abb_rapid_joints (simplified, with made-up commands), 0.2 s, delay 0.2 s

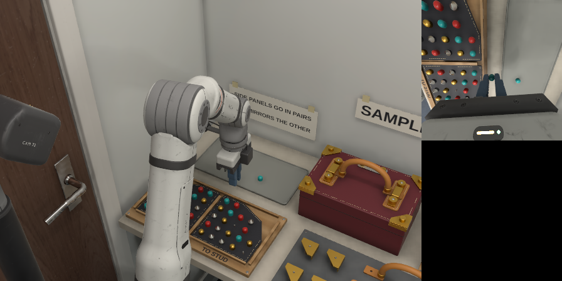R joints -11 19 113 0 47 -83, 519 92 863, 1 0 -100, 100 6 1, 13. Torso joints 373. Camera -344 -394 1849, 64 41 -65, 50 -86 -5
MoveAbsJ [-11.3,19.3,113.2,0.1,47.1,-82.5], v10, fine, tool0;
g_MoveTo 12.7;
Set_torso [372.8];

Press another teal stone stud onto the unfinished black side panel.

MoveAbsJ [-6.9,8.8,128.9,0.0,42.3,-82.0], v400, fine, tool0;
g_MoveTo 0.0;
